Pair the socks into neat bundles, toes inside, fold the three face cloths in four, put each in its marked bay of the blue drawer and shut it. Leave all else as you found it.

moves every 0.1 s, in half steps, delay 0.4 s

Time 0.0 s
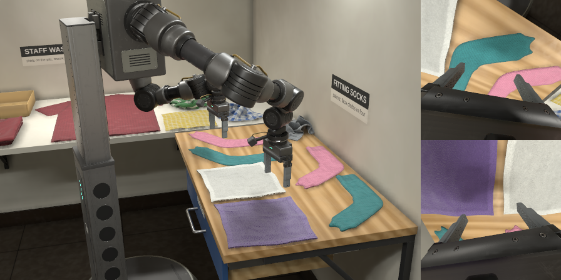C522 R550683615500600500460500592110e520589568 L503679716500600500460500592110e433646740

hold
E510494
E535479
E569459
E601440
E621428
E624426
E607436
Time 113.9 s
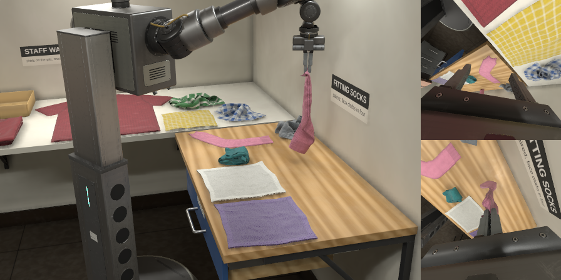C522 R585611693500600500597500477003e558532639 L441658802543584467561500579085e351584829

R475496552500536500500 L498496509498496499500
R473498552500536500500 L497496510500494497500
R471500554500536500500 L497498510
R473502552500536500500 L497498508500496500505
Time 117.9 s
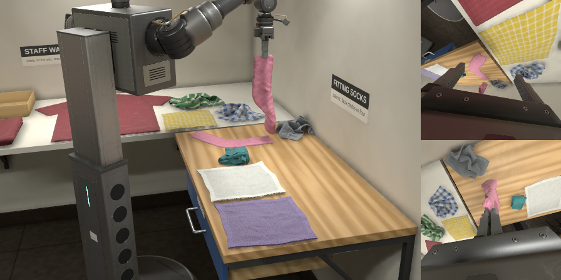C522 R553611748500600500512500401003e546528688 L439655811550582473548500588109e344583827

hold
hold
hold
hold
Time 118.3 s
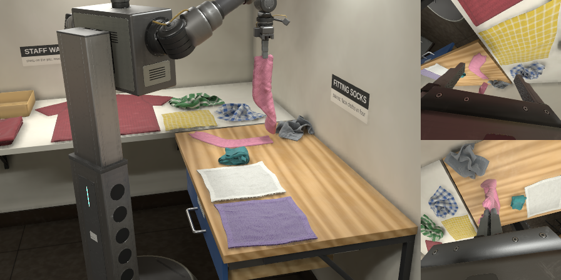C522 R553611748500600500512500401003e546528688 L439655811550582473548500588109e344583827

R501500498500502500500
R506504499500504500500
R510510497500506500500
R515524497500512500500
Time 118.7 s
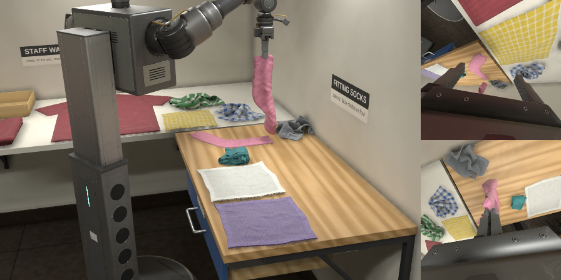C522 R553611748500600500512500401003e546528688 L439655811550582473548500588109e344583827

R518534496500516500500
R512542497
R500544497
R482540497501494498500
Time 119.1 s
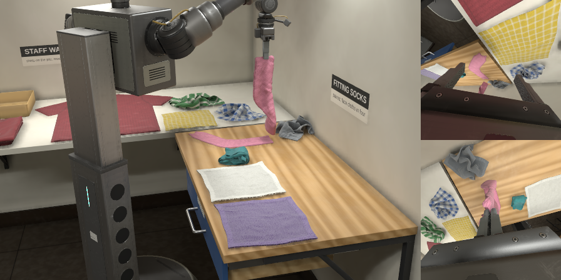C522 R555613748500600499507499400003e547530688 L439655811550582473548500588109e344583827

R472536496501488498500
R468534496500482500500
R468534496502478501500
R468536496502474501500
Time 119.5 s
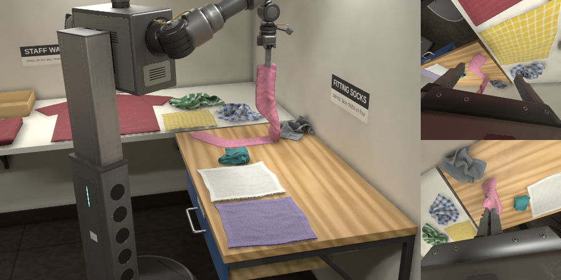C522 R555622747500600499504499400003e550535688 L439655811550582473548500588109e344583827

R470534497500470500500
R467534497499468502500
R464532498500466500500e496508515
R463532499500466500500e496504512
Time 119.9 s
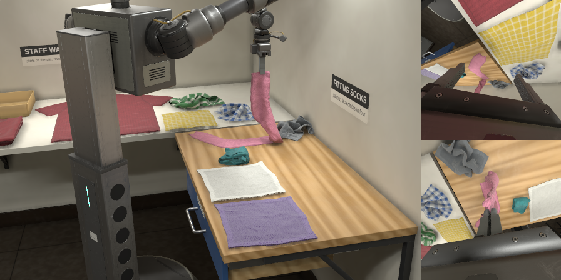C522 R549629746500600500518500402003e551539688 L439655811550582473548500588109e344583827

R466532499500466500500
R467532500500468500500
R467534500500466500500
R466534502500466500500
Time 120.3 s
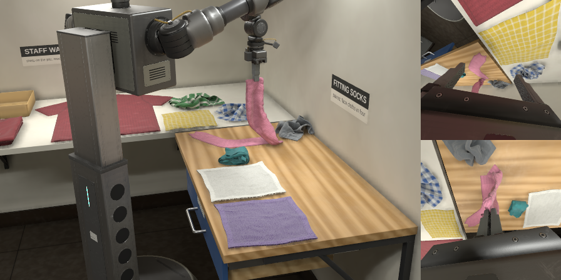C522 R542636746500600500541500409003e551541691 L439655811550582473548500588109e344582827

R466532502500466500500
R465532503502466501500
R465534503502468501500
R466534504500468500500
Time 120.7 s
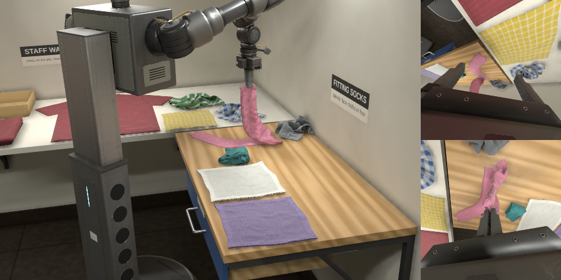C522 R535643746500600500561500421003e550544694 L439655811550582473548500588109e344582827

R466534504500468500500
R467532507500468500500
R467530507500468500500
R465532509500466500500
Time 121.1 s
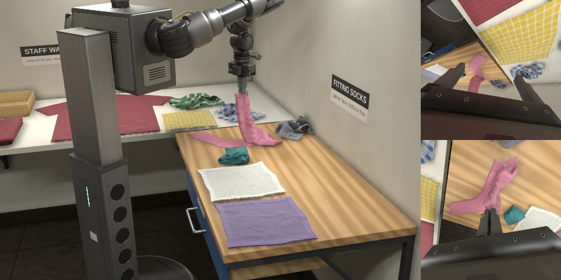C522 R528650747500600500578500437003e548548699 L439655811550582473548500588109e344582827

R468530508500468500500e478510531
R474524508500476500500e483510525
R484514505500484500500e493510512
Re496504505
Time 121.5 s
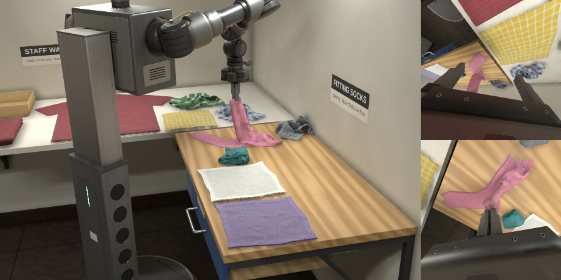C522 R521656748500600500590500456003e546552704 L439655811550582473548500588109e344582827

R500502500
hold
hold
hold
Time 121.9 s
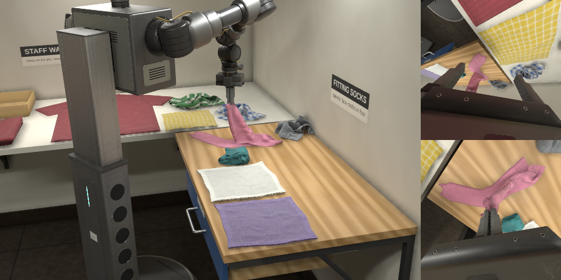C522 R517660749500600500595500468003e543553708 L439655811550582473548500588109e344583827

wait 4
R494500498
R490500497
R480500493
R475500490500502500500
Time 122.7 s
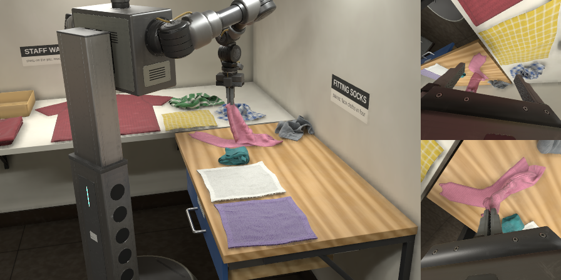C522 R517660749500600500595500468003e543553708 L439655811550582473548500588109e343583827

R469502488
R469502488500502500500
R469502488500502500500
R469502488
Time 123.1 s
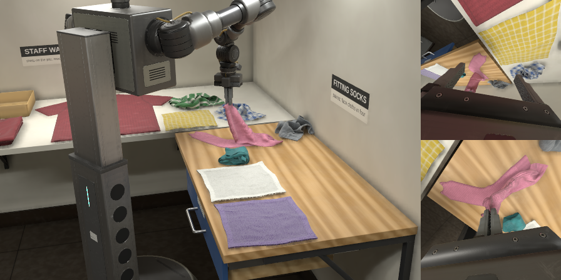C522 R514660748500600500595500467003e542553709 L439655811550582473548500588109e344583827

R469502488500502500500
R467502490
R466502489500502500500
R467502487499502502500
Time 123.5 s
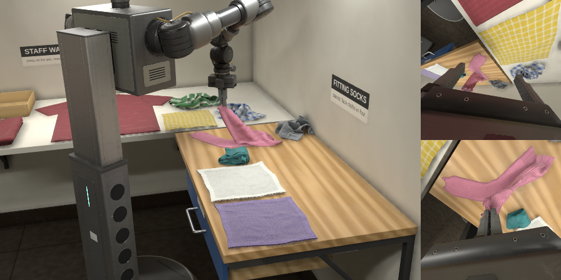C522 R508661746500600500594500466003e541554710 L439655811550582473548500588109e344583827

R470502487
R471502488500502500500
R476500492
R485500496
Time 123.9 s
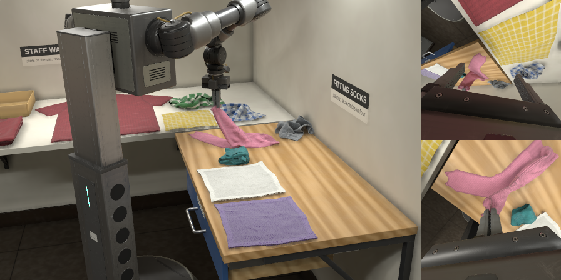C522 R501661744500600500593500465003e539555713 L439655811550582473548500588109e344583827

R494500498
R498500499
hold
hold
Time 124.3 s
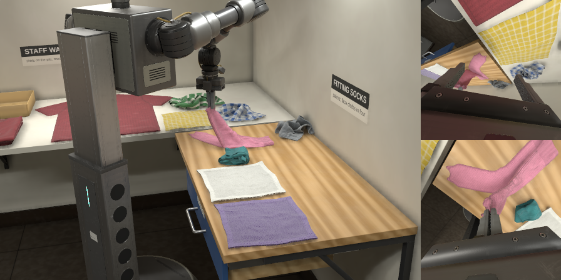C522 R496661742500600500593500464003e537555715 L439655811550582473548500588109e344583827

hold
R499502504500502500500
R500504513
R500508523500504500500
R500512533500506500500
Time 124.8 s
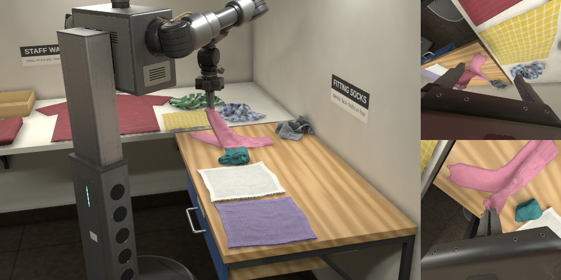C522 R496661742500600500593500464003e537555715 L439655811550582473548500588109e344583827

R499514537500508500500
R499516537500508500500
R498520536502508501500
R496522535502508501500e480516520
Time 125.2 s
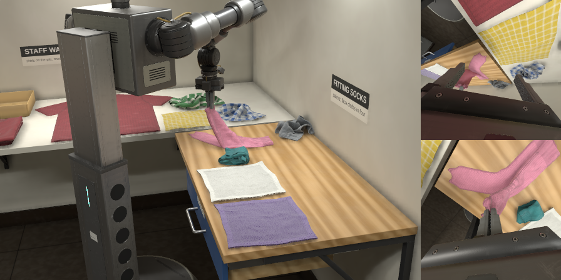C522 R496663746500600500592500461003e535557717 L439655811550582473548500588109e344583827

R494522534500510500500e480514520
R491524531501510498500
R489528527501510498500
R488528526501510498500
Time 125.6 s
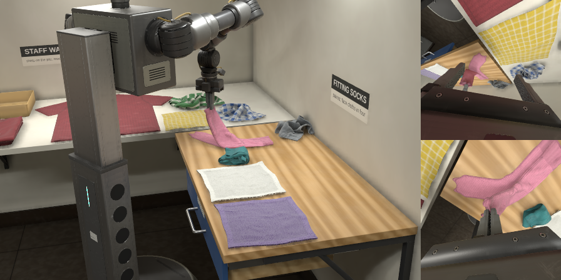C522 R495667754499600500590500455003e532561720 L439655811550582473548500588109e344583827

R487530523500510500500
R486532522500510500500
R485532519500510500500
R485532519500510500500
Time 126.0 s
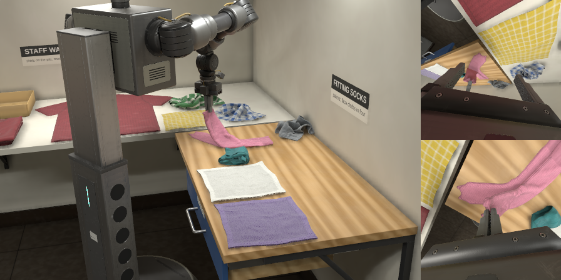C522 R493672760500600500586500449003e528566725 L439655811550582473548500588109e344583827

R487534517500510500500
R485536516502510501500
R486536515503510500500
R487536513501510498500
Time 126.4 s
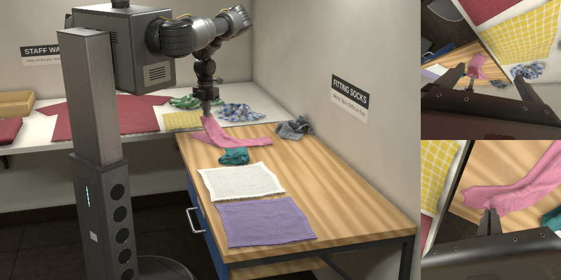C522 R491679764500600499582500443003e523572728 L439655811550582473548500588109e344583827

R490538513500510500500e485548503
R490538510500510500500e494560495
R491538508500508500500e492560494
R491540508500508500500
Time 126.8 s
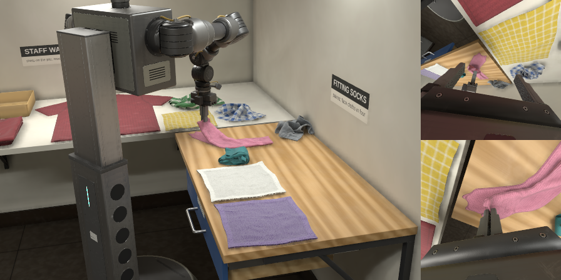C522 R488686767500600500578500438003e519579730 L439655811550582473548500588109e344583827

R491540508500508500500
R491538505501508498500e484540498 L498500499
R493528502e492534494
R497518500500504500500e495528494
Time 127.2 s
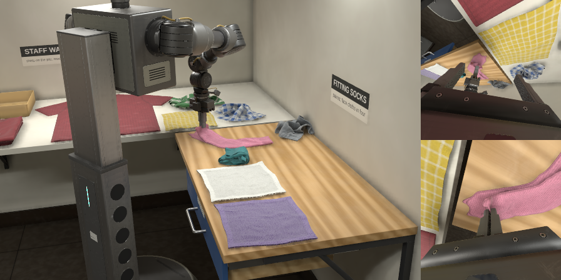C522 R486694769500600499574500433003e517590729 L439655811550582473548500588109e344582827

R499508502
hold
R500500500
hold
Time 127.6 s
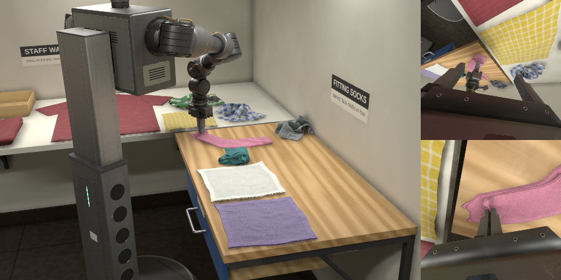C522 R484700770500600500572500430003e514597729 L438655811550582473548500588109e343582826

hold
R499500502496500495511
R496500502493500492525
R491500505
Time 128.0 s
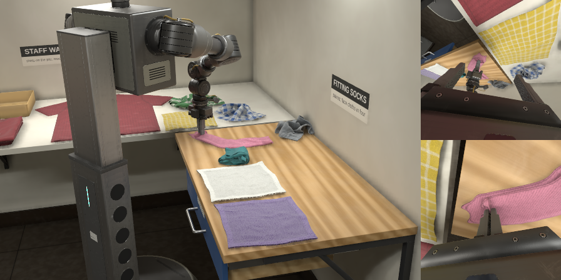C522 R484701770500600500571500430003e514598729 L438655811550582473548500588109e343582827

R488500509497500498539
R489500511
R489500511500500500523
R489502511e486510502
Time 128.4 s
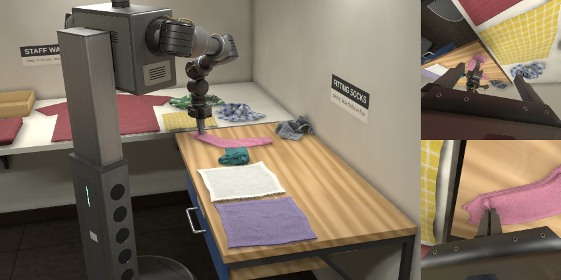C522 R484701771503600497571495430017e509598731 L438655811550582473548500588109e343582827

R488502509
R494506505
R498510503
R500514500
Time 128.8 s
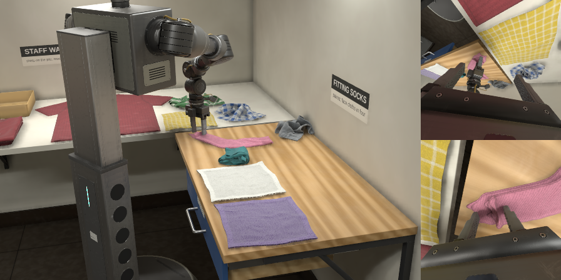C522 R481701773504600496571495430054e506599732 L439655811550582473548500588109e343582827

R500512500
R500508500e498514496
hold
R501506498
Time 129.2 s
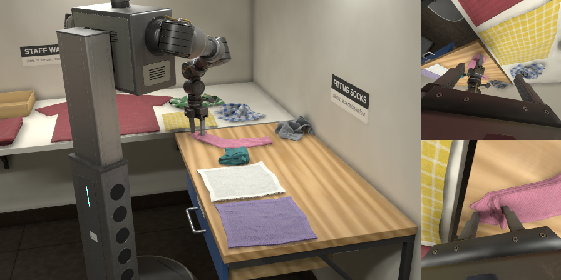C522 R480703774504600496571495430054e504601732 L438655811550582473548500588109e343582827

hold
hold
hold
R502506497500500500493
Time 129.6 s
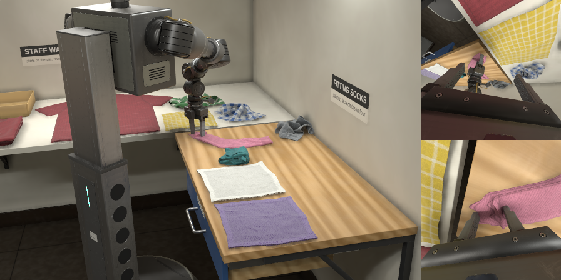C522 R480703774503600496571495430054e504602732 L438655811550582473548500588109e343582827

R505506494500500500486
R508506493
R509504492498500499490
R509504492
R508504493500500500494
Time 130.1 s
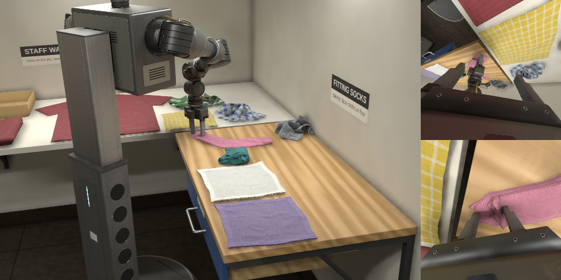C522 R481703774503600497571495430043e505602732 L438655811550582473548500588109e343582827

R509504492
R508504493500500500493
R509504492
R506504492500500500492
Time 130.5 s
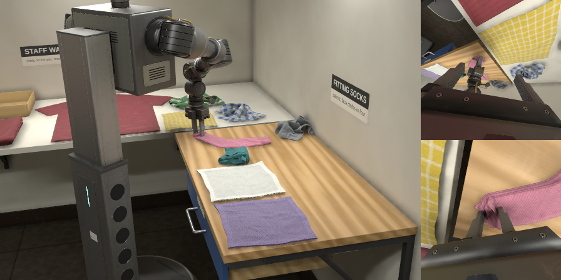C522 R482703773504600496571494430027e506602731 L438655811550582473548500588109e343582826

R507504490
R506504492502500501494
R508504493500500500494
R505504494
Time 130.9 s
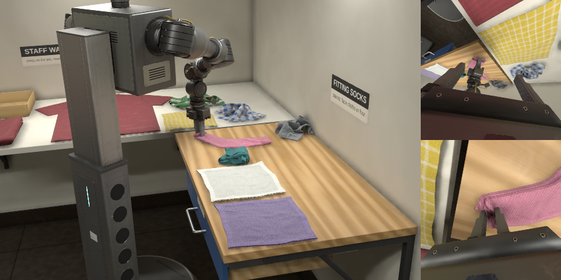C522 R483703771504600496571494430012e508602730 L438655811550582473548500588109e343582826

R505504494
hold
hold
hold
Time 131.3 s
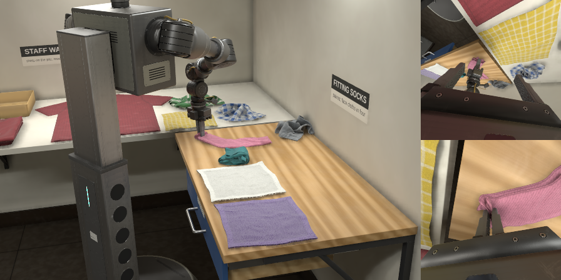C522 R484703770504600496571494430006e509602730 L438655811550582473548500588109e343582826

R502496497500500503500
R504488498500498503500
R508472496504492505500
R510458493505488504500
R517452488505488504500
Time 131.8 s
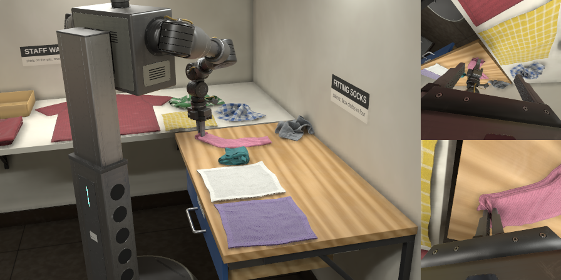C522 R484702770504600496571495430006e510601729 L438655811550582473548500588109e343582826

R519454485502488504500
R527460481500488503500
R531464479500488503500
R535470477500488500500
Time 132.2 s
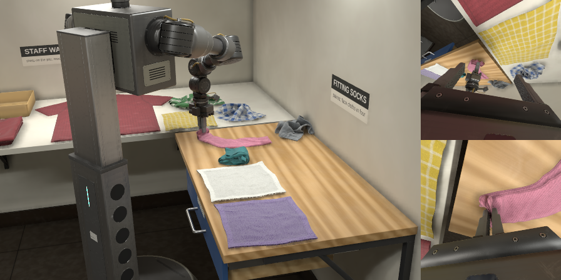C522 R487695769501600499576498435006e518596727 L439655811550582473548500588109e343582827

R537474475500490500500
R539478472500490500500
R540482471499490502500
R542488472500490500500
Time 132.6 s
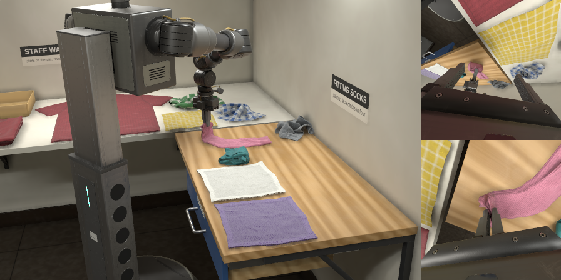C522 R493688765500600500581500442006e527590723 L439655811550582473548500588109e343582826

R542492472500490500500e534484473
R543498470500488500500e532486472
R543502470499488502500e531488473
R543506470500488500500e530492470
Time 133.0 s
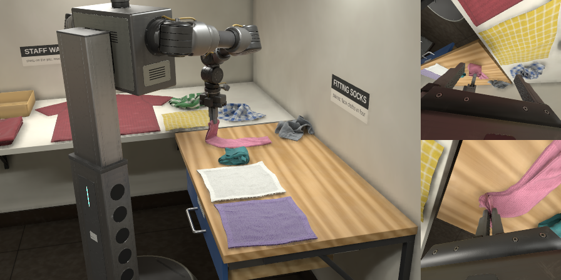C522 R501684759500600500585500447006e535587717 L438655811550582473548500588109e343582826

R543508470500490500500e530498468
R542512472500488500500
R540522471500488500500
R534530476500488500500
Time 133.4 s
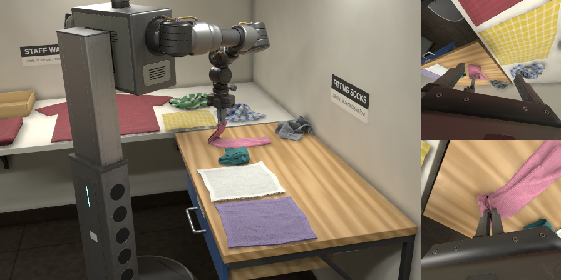C522 R510684753500600500589500455006e541584711 L438655811550582473548500588109e343583827

R529536479500488500500
R522544484500486500500
R516544489500486500500
R510536493500490500500
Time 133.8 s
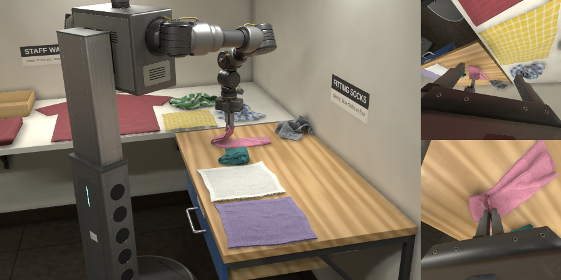C522 R517688748500600500592500462006e546586705 L439655811550582473548500588109e343582827

R505524496500494500500
hold
R500502500
hold
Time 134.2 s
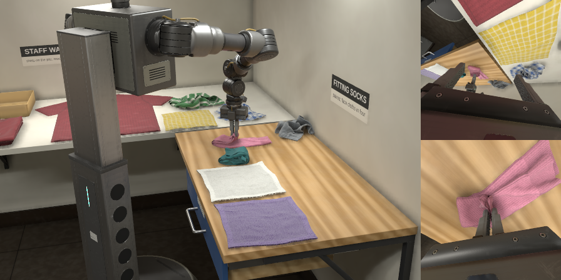C522 R521697745500600500595500470006e547591703 L439655811550582473548500588109e343582826

hold
R500498500500498500512
R500496500500498500524
R500494500
R500492500500500500520
R500488500
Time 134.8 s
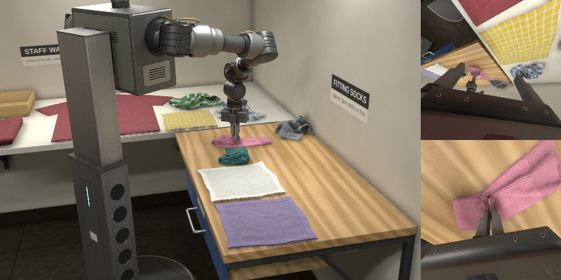C522 R521698745500600500596500471006e546591703 L439655811550582473548500588109e343582827

R500486500
R500490500
hold
hold
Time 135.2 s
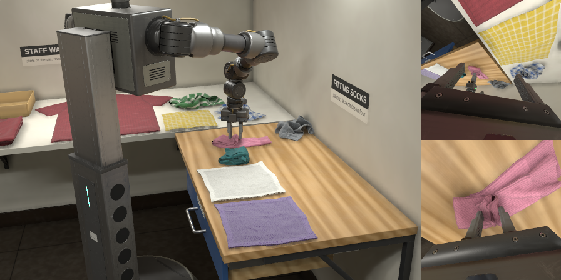C522 R521697745500600500596500472034e547590703 L439655811550582473548500588109e343582827

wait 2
R501498498
R501488498
R506472499
R512448501
R523434503500498500503
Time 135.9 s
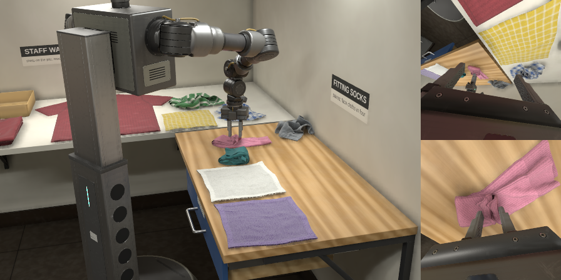C522 R521695745500600500596500472034e547589703 L439655811550582473548500588109e343582827

R533450503500488500500
R542478505500478500505
R551496506500472500500
R560500511500468500500
